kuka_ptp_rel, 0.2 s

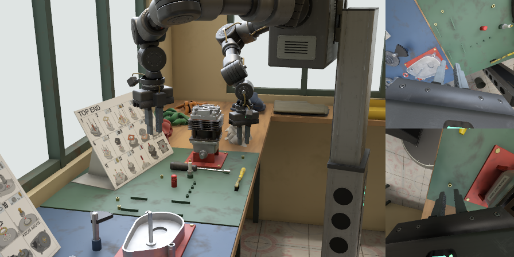R joints 71 4 -126 112 -62 -32 -119, 298 -87 879, 0 0 -100, 70 71 0, 20. L joints 105 70 -124 120 -71 -5 -70, 385 455 1066, 0 0 -100, -46 -89 0, 20. Torso joints 921. Base. Camera -261 1545 1435, 41 -87 -28, -90 -43 -1

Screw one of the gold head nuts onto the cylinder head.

R: PTP_REL {A1 -1.13, A2 0.26, A3 -0.53, A4 -2.24, A5 1.63, A6 0.34, A7 -4.17}
L: PTP_REL {A1 0.01, A2 -0.05, A3 0.01, A4 0.05, A5 -0.03, A6 -0.01, A7 0.10}
